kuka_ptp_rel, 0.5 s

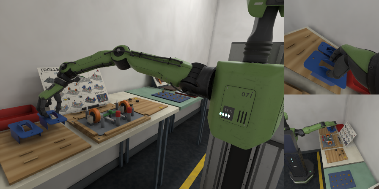R joints -50 112 44 54 107, 468 -653 84, 0 5 -100, 99 15 1, 30, tips 15 25 124, 24 70 125, 6 70 125, -10 41 61. Torso joints 603. Base. Camera 615 129 383, -65 -71 -26, -75 66 6

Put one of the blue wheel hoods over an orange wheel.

PTP_REL {A1 4.79, A2 4.65, A3 -6.90, A4 17.03, A5 0.69}
GRIP(15.6)
SET_ring({ring_x 0.0, ring_y 1.9, ring_z -3.9})
